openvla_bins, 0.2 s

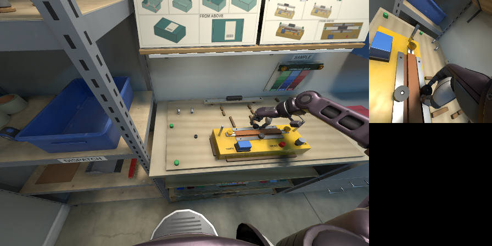R 338 11 579, 0 66 75, -81 -44 39, 16, tips 15 20 104, 12 58 105, 6 38 58, -9 35 52, -18 34 47. Base. Camera 546, 0 -66 -75

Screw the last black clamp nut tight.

128 128 128 128 128 128 55 120 130 128 136 128 128 128 128 128 128 128 128 128 128 128 128 128 128
